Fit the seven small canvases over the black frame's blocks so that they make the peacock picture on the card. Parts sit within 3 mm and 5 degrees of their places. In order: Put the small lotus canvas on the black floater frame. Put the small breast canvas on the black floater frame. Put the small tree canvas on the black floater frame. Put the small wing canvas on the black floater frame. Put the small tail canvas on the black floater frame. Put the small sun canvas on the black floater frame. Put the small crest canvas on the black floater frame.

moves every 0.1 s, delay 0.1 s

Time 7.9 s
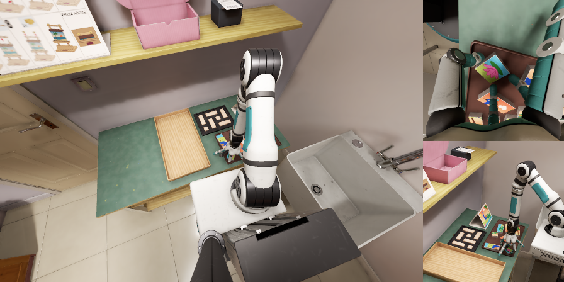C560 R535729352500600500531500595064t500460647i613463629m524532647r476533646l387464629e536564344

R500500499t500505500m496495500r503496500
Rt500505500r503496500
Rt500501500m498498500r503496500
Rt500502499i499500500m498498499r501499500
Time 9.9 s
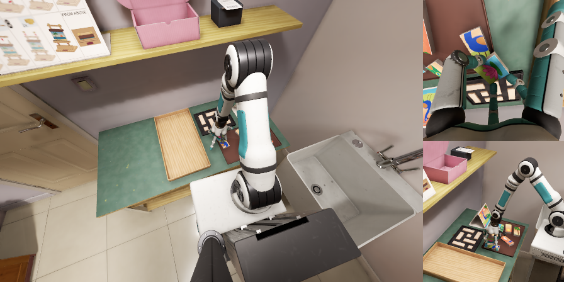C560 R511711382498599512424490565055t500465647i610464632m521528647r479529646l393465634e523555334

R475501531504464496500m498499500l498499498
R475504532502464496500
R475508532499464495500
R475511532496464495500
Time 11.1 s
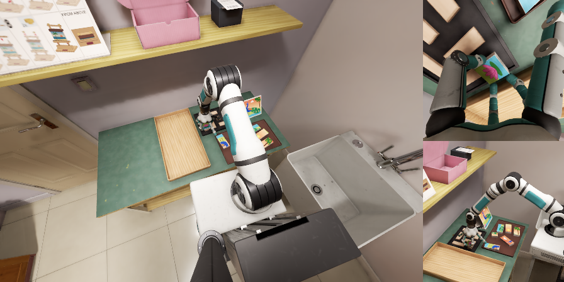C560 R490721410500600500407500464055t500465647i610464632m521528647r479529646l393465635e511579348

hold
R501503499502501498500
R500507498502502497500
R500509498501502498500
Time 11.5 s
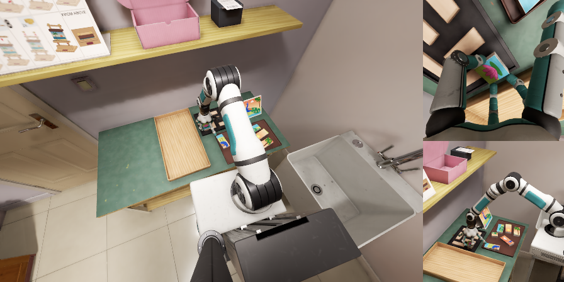C560 R489722409502600501406502465055t500465647i610464632m521528647r479529646l393465635e511580348

R501508499
R502507500
R502506500
R501505499
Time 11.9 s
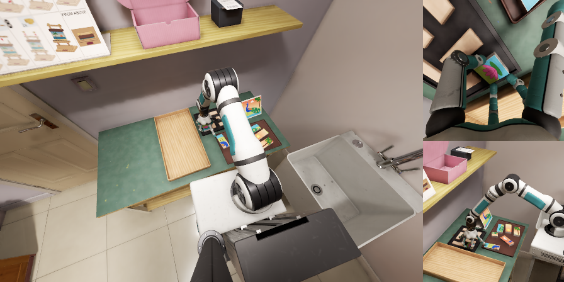C560 R490726409503600502406504466055t500465647i610464632m521528647r479529646l393465635e509582349

R501504499
hold
hold
hold
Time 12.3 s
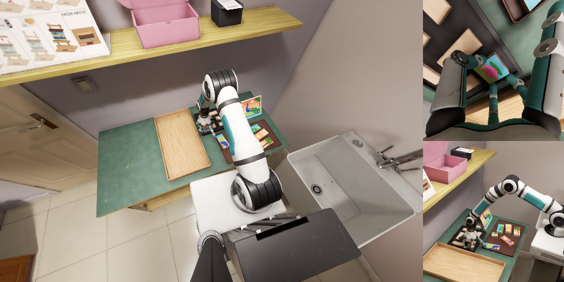C560 R490728409503600502406504466055t500465647i610464632m521528647r479529646l393465635e509584350

hold
Rt500502499m499499500l498499498
R501498499t500501500r500499500l499500499
Rt500499500m501500500r500501500l499500500
R501497500m501500500r499501500
R501495500t500499500m501501500
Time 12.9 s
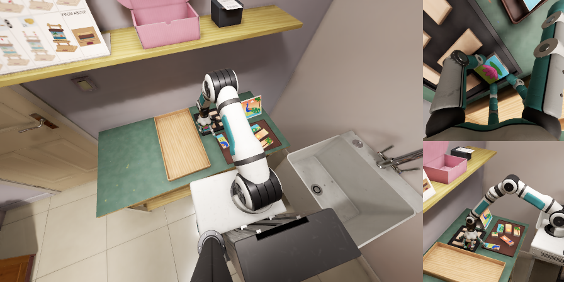C560 R490727409503600502406504466056t500464647i610464632m521529647r479529647l394466636e509584350

R501492499t500499500r499501500l499500500
R502486498501500500500t500497500i501500499m502503500r499502500l499500499
R505480496503499501500t500499500i502500498m501501500r500501500l497499497
R512476489505498503500t500496499i502499498m502504499r498503500l496498496
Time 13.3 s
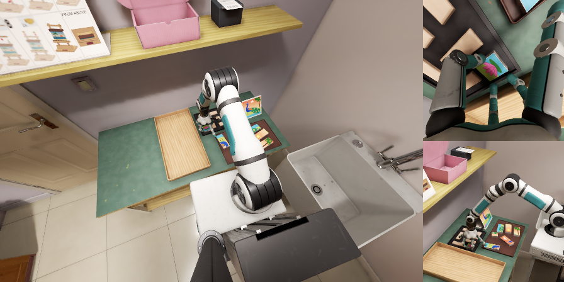C560 R490725409503600502406504466058t500463647i610464632m522529647r478530647l392465634e510581349

R522476480507498504500i504499497r498502500l496498496
R532480471505497503500
R540487464502495501500t500499500m501501500l496499497
R544498461498494499500
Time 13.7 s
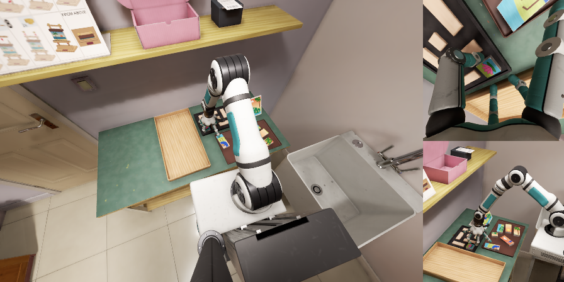C560 R496716404499599510407503464065t500459646i611464631m523533646r476533647l393465634e516567342

R544506461495495498500
R539511466493496498500
R531512472494496499500l496499496
R520510481495497499500
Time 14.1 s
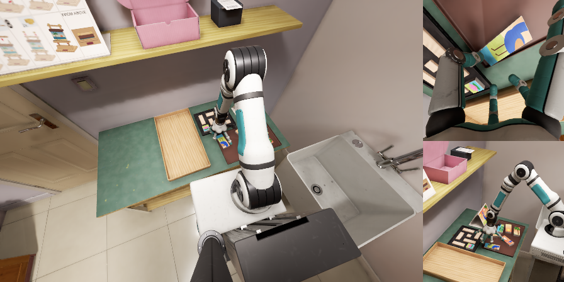C560 R515716386499600505410502456066t500459646i613464629m524533647r476533647l391465633e524561341

R511506490
R504503497
hold
hold
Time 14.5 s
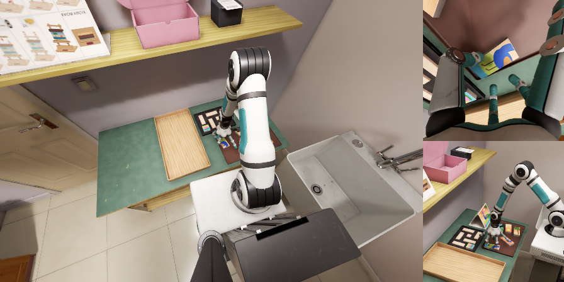C560 R521720381500600501411501454066t500459646i613464629m524533647r476533647l391465633e527563342

hold
R501505499499500500500
R501512499
R501516499
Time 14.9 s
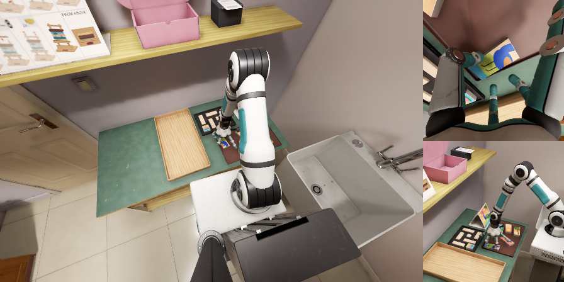C560 R521722381500600500411500454066t500459646i613464629m524533647r476533647l391465633e527564343

R501516500
R501512500
R502508500
R506503502
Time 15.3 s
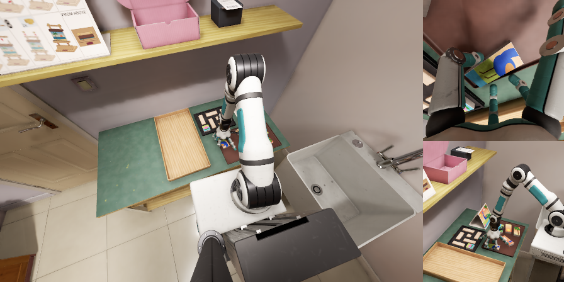C560 R521728381500600500411500454066t500459646i613464629m524533647r476533647l391465633e526569346

R509501504t500501500m499499500r501499500
R508502503t500505500m497496500r503496500
R504504501
R501503499t500505500m500501500r503496500
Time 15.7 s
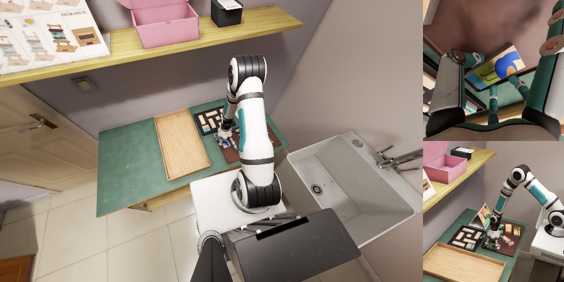C560 R524729382500600500411500454062t500461646i613464629m523531647r477531647l391465633e528571348

R500501499t500505500m501502500r503496500
Rr503496500
Rt500501500i499500501m499498500r501499500
R501498499i497501502r500499499l498499498
